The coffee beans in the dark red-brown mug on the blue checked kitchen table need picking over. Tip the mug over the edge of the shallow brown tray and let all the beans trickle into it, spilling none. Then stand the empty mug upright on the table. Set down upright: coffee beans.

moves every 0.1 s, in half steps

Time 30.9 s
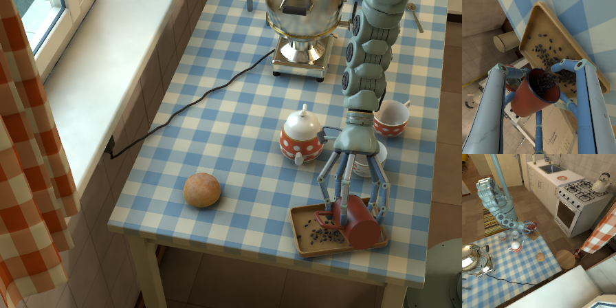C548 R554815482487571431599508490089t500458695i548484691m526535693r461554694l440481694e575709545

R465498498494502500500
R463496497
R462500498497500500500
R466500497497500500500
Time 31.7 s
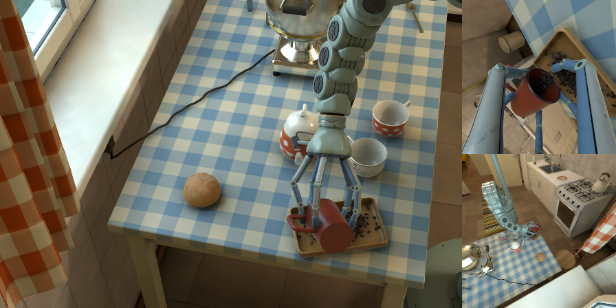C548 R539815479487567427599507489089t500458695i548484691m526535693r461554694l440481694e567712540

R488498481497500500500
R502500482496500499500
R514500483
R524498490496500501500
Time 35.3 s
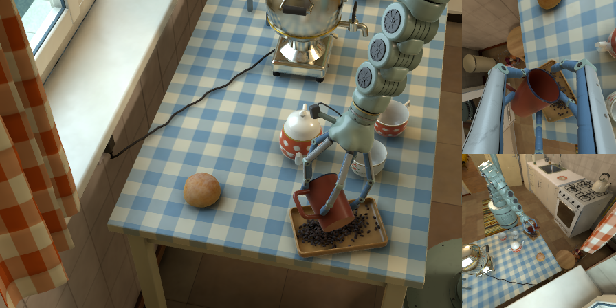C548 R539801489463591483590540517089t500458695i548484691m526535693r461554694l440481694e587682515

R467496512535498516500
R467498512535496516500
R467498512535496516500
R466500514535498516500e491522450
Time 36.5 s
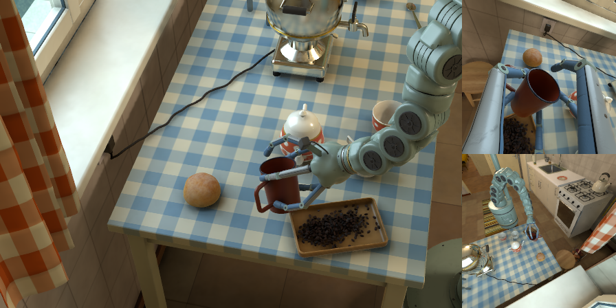C548 R516802502433562541572540557089t500458695i548484691m526535693r461554694l440481694e582700477

R469520517537498517500
R466522522535496516500
R464530526534496515500
R461536532528496515500
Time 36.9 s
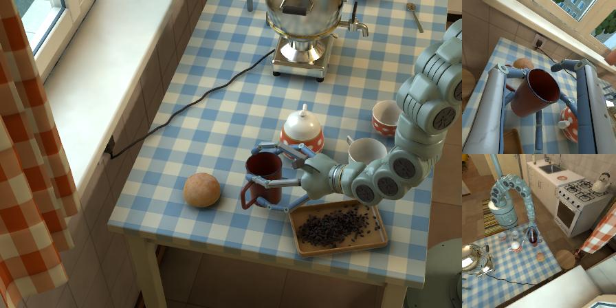C548 R508805507426542553566533567089t500458695i548484691m526535693r461554694l440481694e578718467

R461540532522496512500
R471542528
R481538521504500501500
R490528510
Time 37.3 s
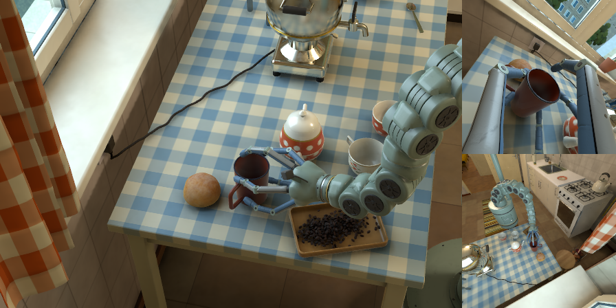C548 R502812512424535555565530570089t500458695i548484691m526535693r461554694l440481694e574733466

R497522506
R500512503
hold
hold
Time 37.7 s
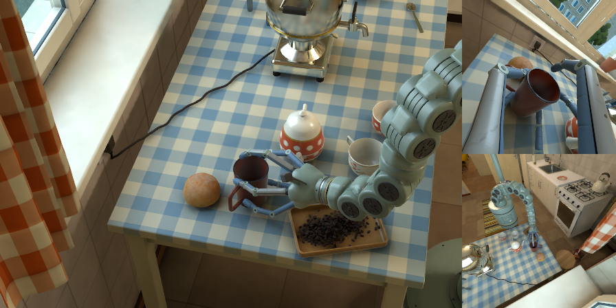C548 R502814512424535555565530570089t500458695i548484691m526535693r461554694l440481694e573736467

Rt500481500i517494500m511515501r492511499l486495499
Rt500480500r489515497l482494498
Rt500480500i516495500m511515501r489515497l482494498
Rt500481498i507498500m509512498r492510498l487496498
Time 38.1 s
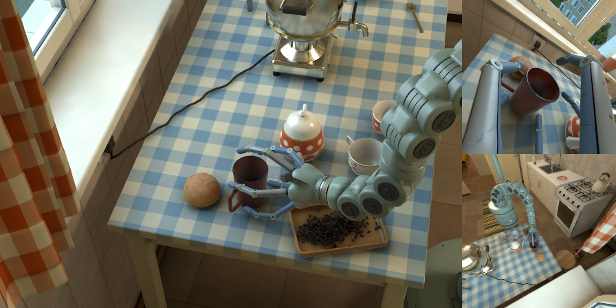C548 R502814513424535555565530570126t500438695i566479691m536550695r451568691l422475692e573736467

R500500500t500488497i504499500m504506498r498503500l495498500
Rt500494497m502503498r501499501l499500500
Rt500502498
Rt500504499m500500499r501498500
Rm500500499
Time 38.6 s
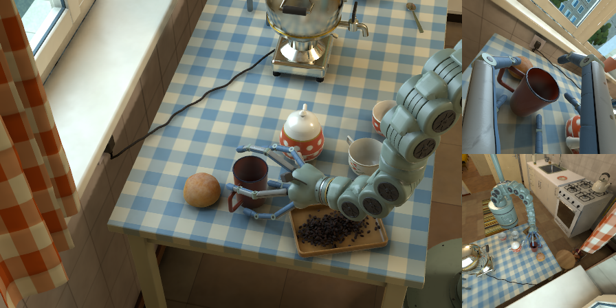C548 R502814513424535555565530570135t500431692i568478691m540554692r450568692l420474692e573736467

Rt500502500
Rt500502500
hold
R501498499
R509490494
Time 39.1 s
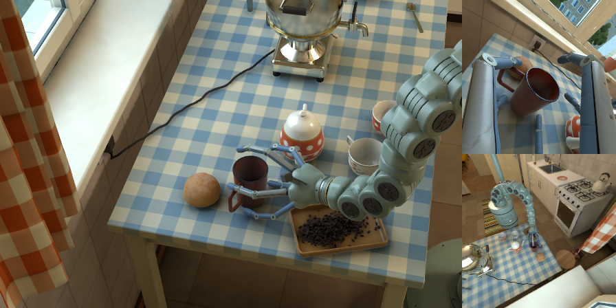C548 R502814512424535555565530570133t500433691i568478691m540554692r451568692l420474692e573736467

R517480489
R524466482
R531450478
R534428475
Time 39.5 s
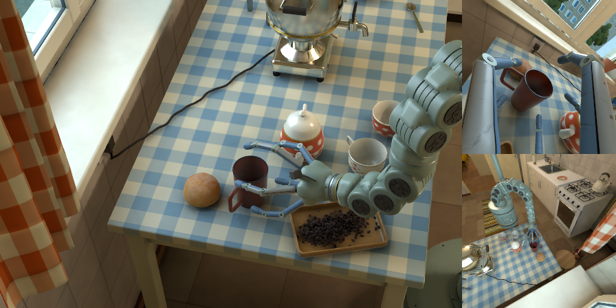C548 R507807509424535555564530571133t500434691i568478691m540554692r451568692l420474692e577728464

R536414474
R534408475
R531410478
R526420483e541430491
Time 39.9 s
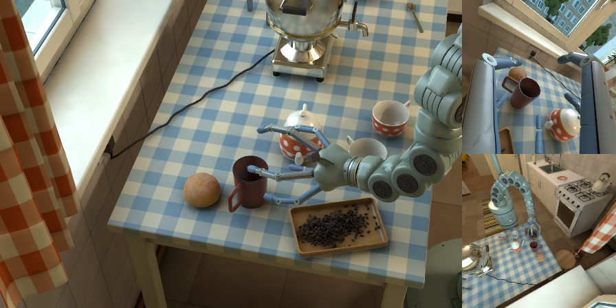C548 R515789504424535554564530571133t500434691i568478691m540554692r451568692l420474692e585710463

R519432485e535442491
R511452489
R509466494
hold
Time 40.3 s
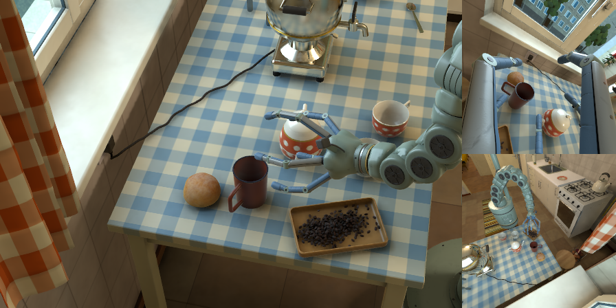C548 R518777501424535555564530570133t500434691i568478691m540554692r451568692l420474692e591699463

R501496499
R500500500
hold
hold
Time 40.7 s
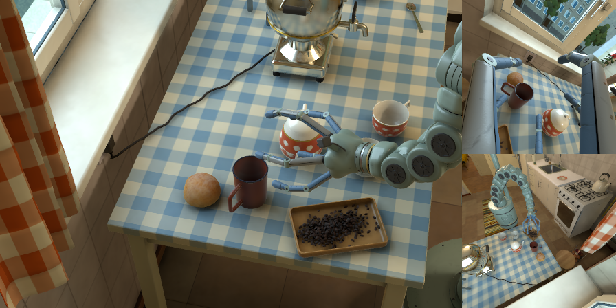C548 R518777501424535555565530570133t500434691i568478691m540554692r451568692l420474692e591699463

hold
hold
hold
hold
hold
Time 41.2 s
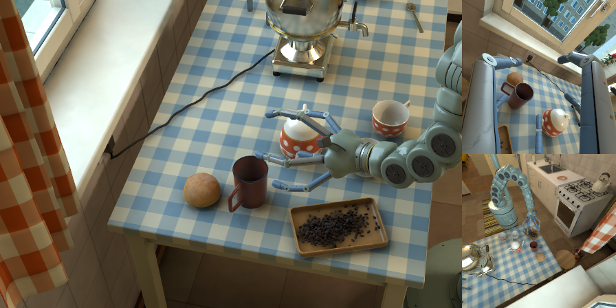C548 R518777501424535555565530570133t500434691i568478691m540554692r451568692l420474692e591699463

hold
hold
hold
hold
hold
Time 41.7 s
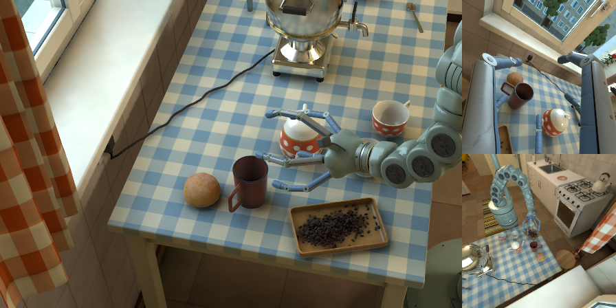C548 R518777501424535555565530570133t500434691i568478691m540554692r451568692l420474692e591699463

done
